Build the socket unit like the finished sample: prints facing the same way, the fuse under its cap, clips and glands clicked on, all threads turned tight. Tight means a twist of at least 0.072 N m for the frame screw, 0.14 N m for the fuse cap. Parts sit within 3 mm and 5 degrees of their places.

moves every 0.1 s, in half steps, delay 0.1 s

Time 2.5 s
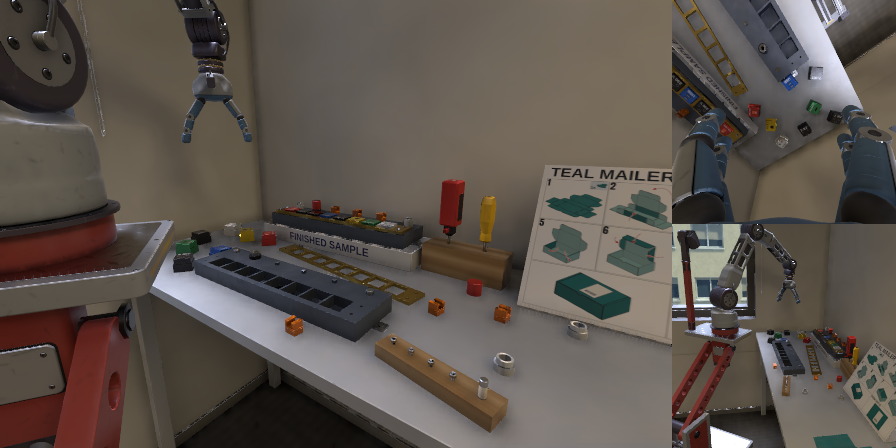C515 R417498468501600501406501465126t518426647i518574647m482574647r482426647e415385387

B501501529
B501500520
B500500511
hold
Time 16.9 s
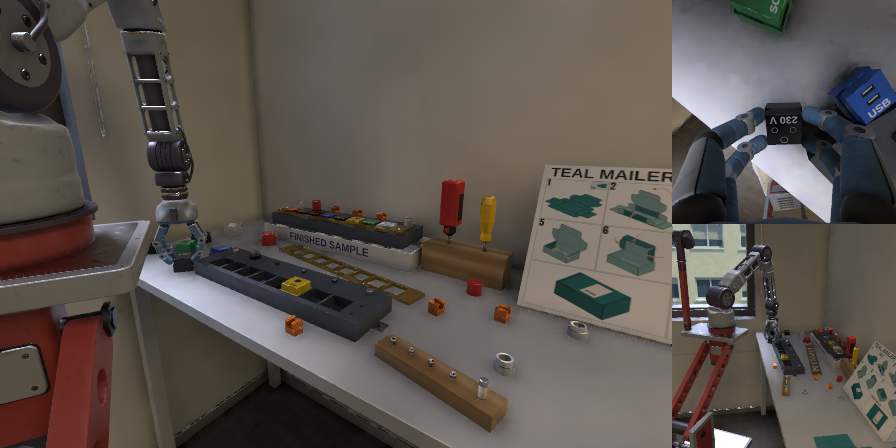C515 R400571449500600501597500526035t518475646i518525646m482525646r482475646e403418421

R500498500t500540476i500446462m500446462r500554462
R501486498500494500500t500537479i500448465m500448465r500551466
R501472498500486500500t500535482i500449468m500449468r500549469
R507464497500474500500i500450469m500450469r500548470
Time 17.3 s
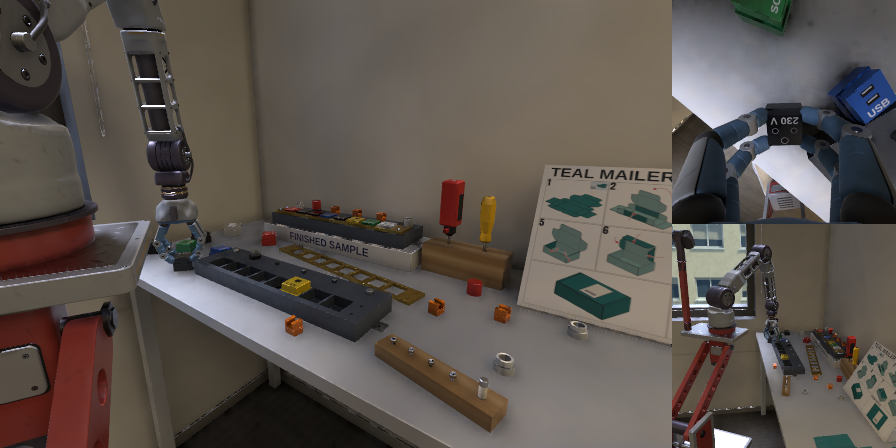C515 R400569449500600501596500529032t518476645i518525645m482525645r482476645e403416419

R513464494500462500500t500534482
R522466488500452500500t500534483i500451470m500451470r500547471
R529470486500446500500t500533483r500547472
R534474484500440500500
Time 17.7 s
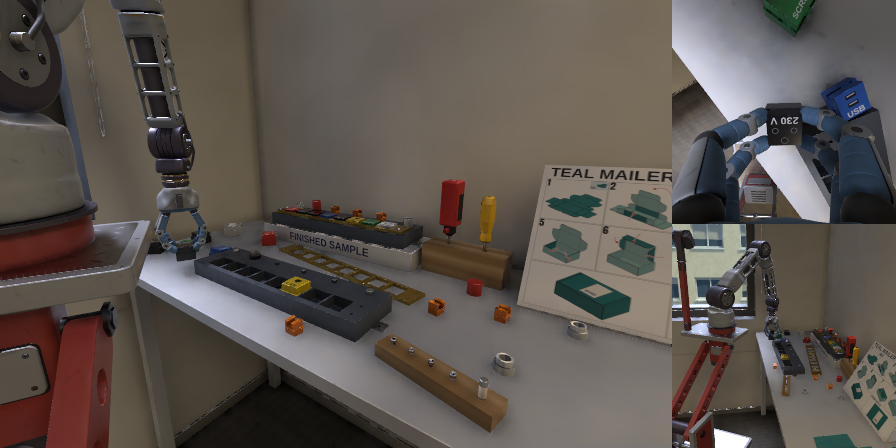C515 R403562448500600501583500556033t518476645i518525645m482525645r482476645e406410415

R539478480500434500500
R543480478500428500500
R546484478498424499500
R548488479498422499500
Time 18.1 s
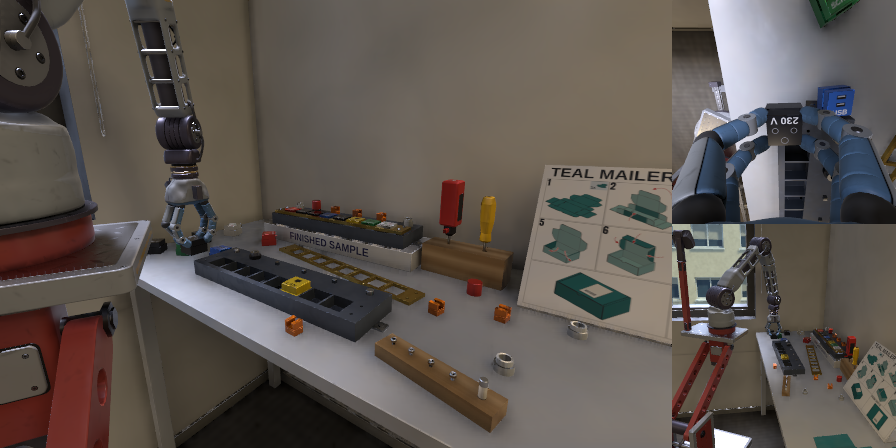C515 R412557443499600501546499589033t518476645i518525645m482525645r482476645e413405411

R549492477500422500500
R549492477500422500500
R550496475501422498500
R551500474500422500500
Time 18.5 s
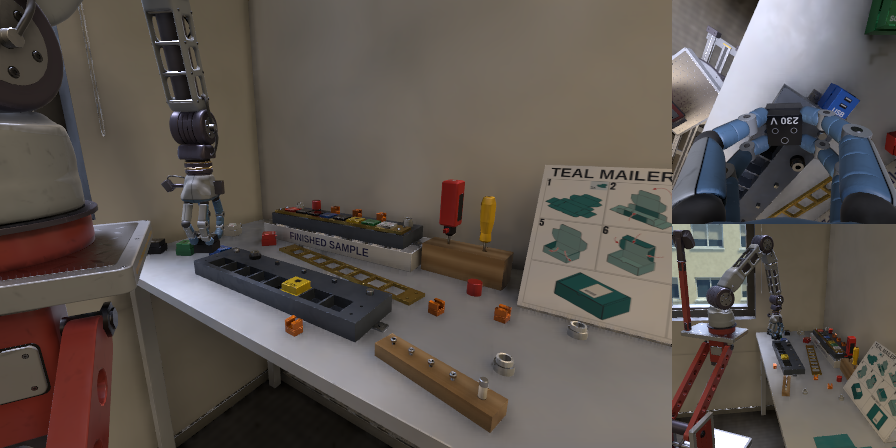C515 R423555439500600501490499599033t518476645i518525645m482525645r482476645e420403408

R553502475498422499500
R550506475498426499500
R546510478500434500500
R538512482500448500500
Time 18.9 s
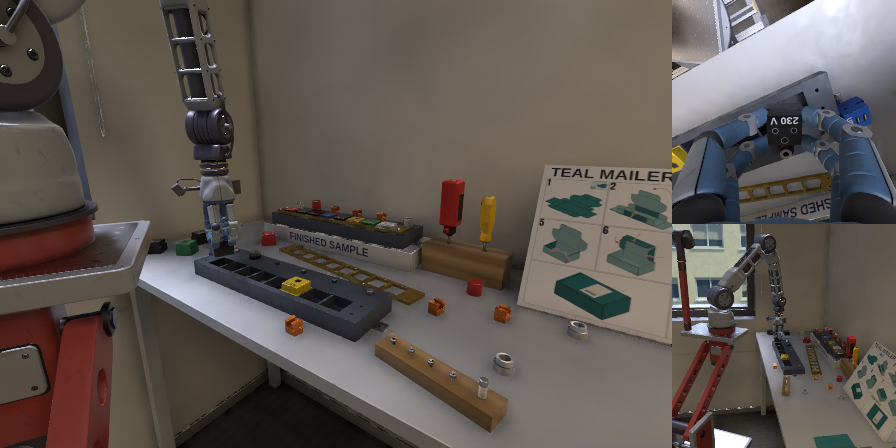C515 R434556433500600500439500579033t518476645i518525645m482525645r482476645e429403407

R526516486501462498500
R514518493501478498500
R505516496500488500500
R500510500
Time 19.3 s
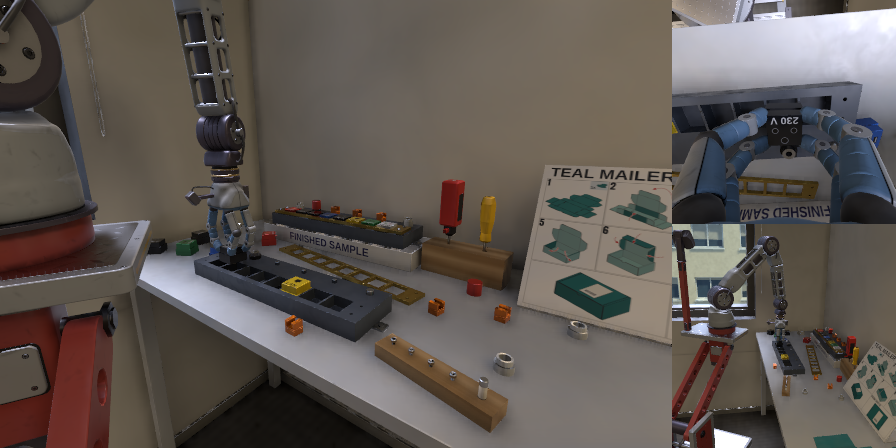C515 R439560431500600501422500562033t518476645i518525645m482525645r482476645e432406408

hold
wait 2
Rt500533484
hold
hold
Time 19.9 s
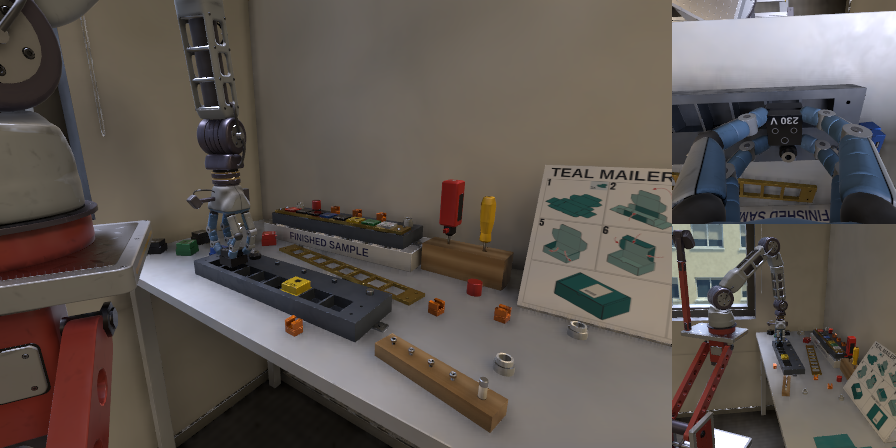C515 R439560431500600501421500561033t518476645i518525645m482525645r482476645e432406409

hold
R501502498498498499500
R501506498t500532485i500452471m500452471r500546473
R501508498
R500510500
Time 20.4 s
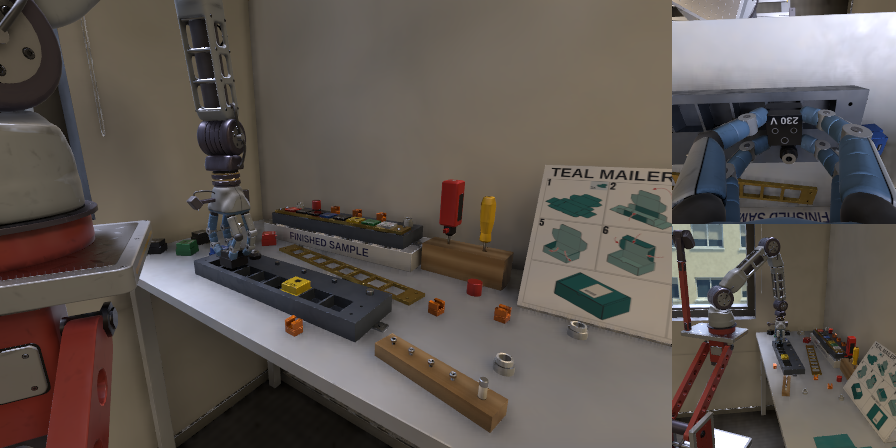C515 R439561431501600500421500561033t518476645i518525645m482525645r482476645e433407410

R500510500
R500510500
R500510500
R500512500
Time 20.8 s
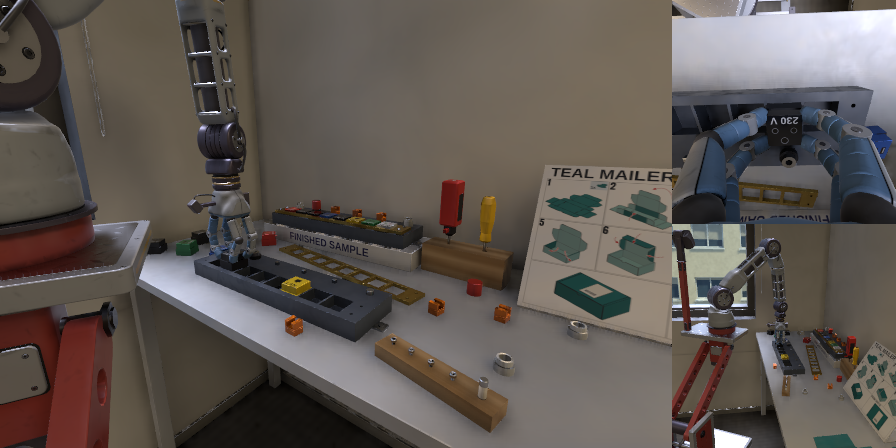C515 R439564431501600500421500561033t518476645i518525645m482525645r482476645e433409411

R500512500
R500510500
R500510500
R500510500
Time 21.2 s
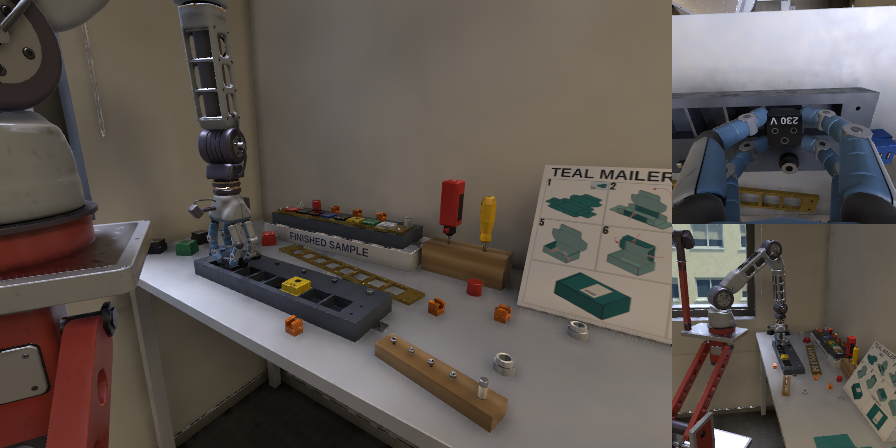C515 R439566431501600500421500561033t518476645i518525645m482525645r482476645e433411413

R500510500t500531485i500453472m500453472r500545474
R501508498
hold
hold
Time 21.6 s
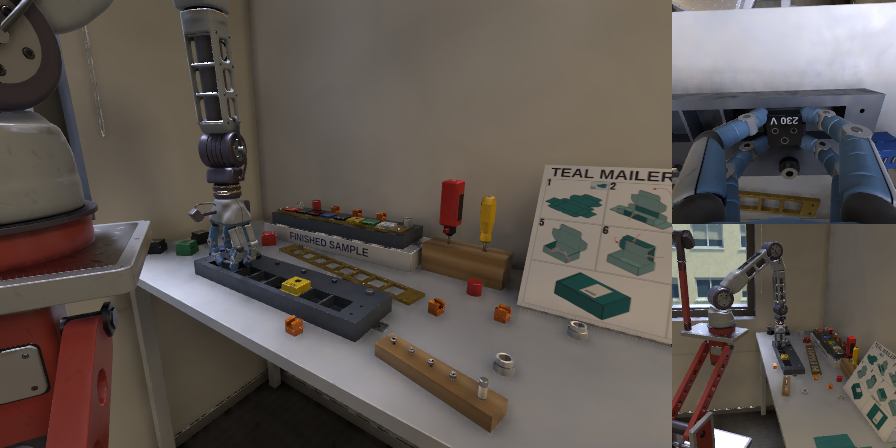C515 R439568431501600500420500561033t518476645i518525645m482525645r482476645e434412414

R500500500t500532485i500452471m500452471r500546473
hold
Rt500517494i500473489m500473489r500526490
Rt500500499i500499500m500499500r500501500
Rt500499500i500500501m500500501r500500501
Ri500501500m500501500r500500499
Rt500501500r500500499
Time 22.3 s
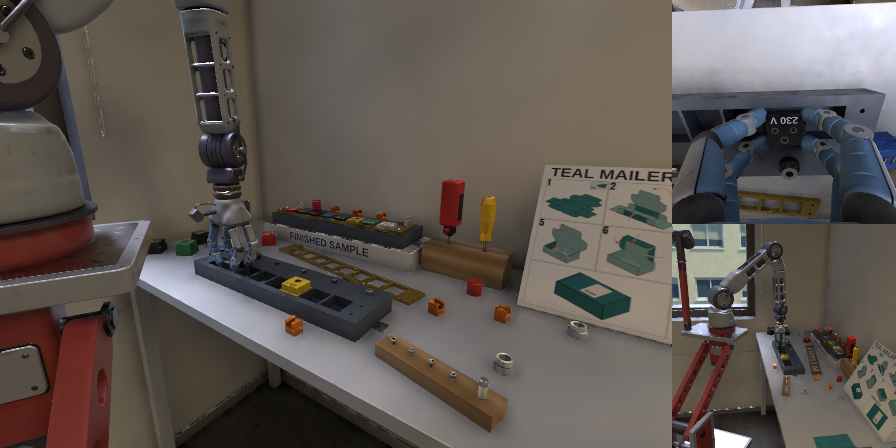C515 R439568431501600500421500561038t518473646i518527646m482528646r482474646e434412414

Rt500500499i500500499
Rt500499500i500501500m500501500r500499500
Rt500499500i500501500
R500492500t500497500i500503500m500504500r500496500
R500480500t500494501i500506500m500507500r500494501
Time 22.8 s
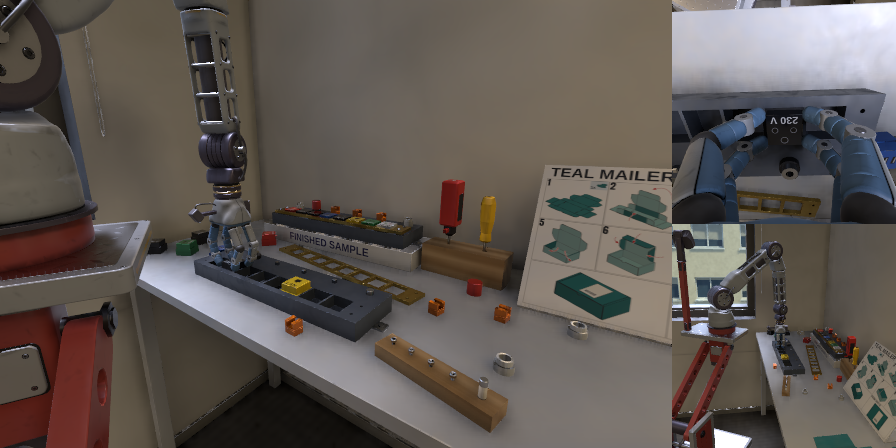C515 R439567431501600500421500561041t518472645i518529646m482529646r482472645e434412413

R493468507502496501500t500494501r500494501
R480466520502492501500i500504501
R460468538500488500500t500498500r500497500
R441472560500482500500t500499500
